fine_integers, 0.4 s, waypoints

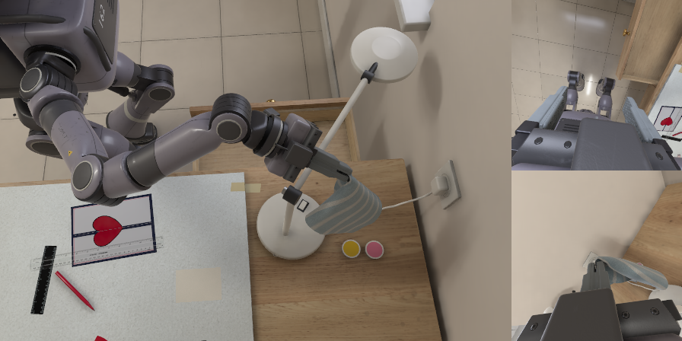R 628 -532 496, 85 -31 -42, -51 -65 -56, 2. L 404 -7 464, 0 0 -100, 0 -100 0, 94. Camera 473 -807 1186, 2 38 -92, 100 -6 -1
62771,-53203,49588,-21971,12165,-15837,245,40394,-667,46411,31416,-7,-11,9400

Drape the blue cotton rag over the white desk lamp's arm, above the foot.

57359,-49256,49630,-22901,12185,-14729,0,40343,-672,46443,31415,-6,0,9400
